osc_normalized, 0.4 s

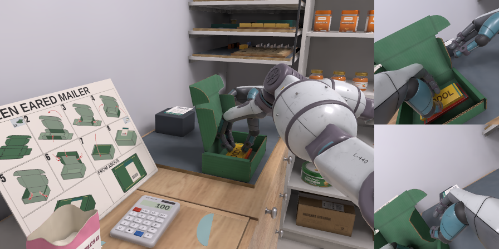R 770 -142 134, 27 89 -38, 96 -29 1, 27, tips 21 34 153, 30 81 155, 6 82 154. L 700 -6 64, 5 -14 -99, -100 2 -6, 21, tips 22 -37 153, 30 -79 155, 6 -79 154. Base. Camera 466 859 422, 40 -86 -31, -90 -43 1

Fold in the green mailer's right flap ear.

[0.397, -0.044, 0.212, -0.004, 0.009, 0.281, 0.57, 0.000, 0.000, 0.000, 0.000, 0.000, 0.000, 0.000, 0.000, 0.000, 0.000, -0.001, -0.050, 0.000, 0.000, 0.000, 0.62, -0.006, -0.007, 0.002, 0.000, 0.000, 0.000, -0.006, 0.000, 0.000, 0.000, 0.000, 0.000]
